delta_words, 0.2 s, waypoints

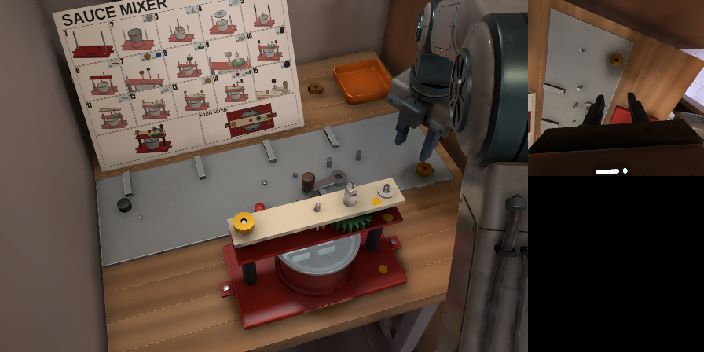R 228 598 553, -1 100 0, 65 0 -76, 40. Camera 1599, -3 77 64, 100 4 0

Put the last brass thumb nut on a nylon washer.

R right 32 down 34 away 21 tipaway 0
